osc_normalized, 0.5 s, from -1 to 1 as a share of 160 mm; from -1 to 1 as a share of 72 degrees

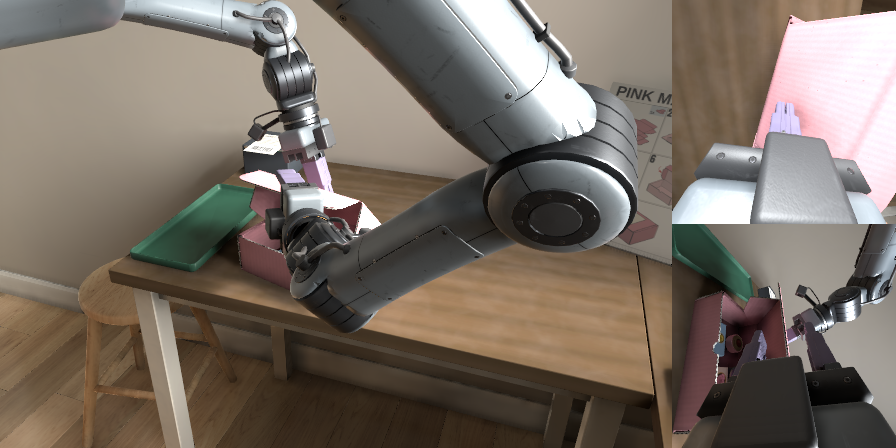R 395 -8 906, 62 78 -6, 10 0 99, 56. L 532 23 848, -2 -34 -94, -99 -11 6, 1. Base. Camera -210 -527 1289, 72 51 -48, 57 -82 -1

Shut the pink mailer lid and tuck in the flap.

[0.099, 0.105, 0.313, -0.052, 0.293, -0.175, -0.20, 0.000, 0.000, 0.000, 0.000, 0.000, 0.000, 0.88, 0.000, 0.000, 0.000]
